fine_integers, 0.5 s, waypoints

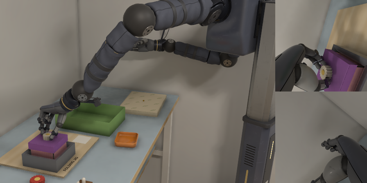R 603 46 322, 10 99 6, 99 -10 -3, 96, tips 15 -12 123, 21 106 124, 4 106 125, -13 107 122, -28 104 102. L 379 702 115, 7 45 -89, -100 3 -6, 29, tips 15 -22 125, 24 -66 126, 6 -66 125, -10 -42 60, -21 -40 55. Base. Camera -562 1278 659, 63 -70 -34, -74 -67 2
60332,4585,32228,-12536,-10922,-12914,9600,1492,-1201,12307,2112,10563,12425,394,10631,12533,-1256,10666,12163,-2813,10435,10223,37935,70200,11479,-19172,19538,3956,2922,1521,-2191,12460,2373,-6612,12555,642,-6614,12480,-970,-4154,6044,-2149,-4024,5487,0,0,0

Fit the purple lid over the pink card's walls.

60308,4549,32242,-12527,-10920,-12921,9600,1492,-1200,12307,2112,10562,12425,393,10631,12533,-1256,10666,12164,-2813,10435,10224,37859,70215,10992,-19166,19525,3972,3380,1506,-1890,12447,2399,-6949,12554,643,-6942,12517,-977,-4170,6031,-2101,-4015,5545,21,0,0
